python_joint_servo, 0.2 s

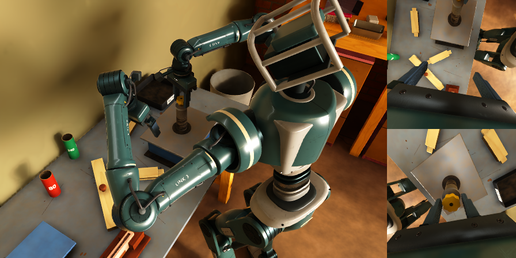R joints 114 -13 -98 73 -64 84 167, 380 156 248, 1 1 -100, 100 10 1, 47. L joints 92 102 -53 121 -54 107 -36, 260 383 342, 14 -31 -94, -92 -40 0, 110. Torso joints 383. Base. Camera -364 644 991, 57 -42 -71, -58 -82 2
right.servo_j([1.989, -0.224, -1.718, 1.273, -1.114, 1.464, 2.915])
right.gripper.move(0.047)
left.servo_j([1.600, 1.788, -0.919, 2.109, -0.946, 1.868, -0.626])
left.gripper.move(0.110)
torso.move(0.383)
base.move(0.000, 0.000, 0.000)

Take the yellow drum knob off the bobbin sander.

right.servo_j([1.989, -0.224, -1.718, 1.273, -1.113, 1.463, 2.921])
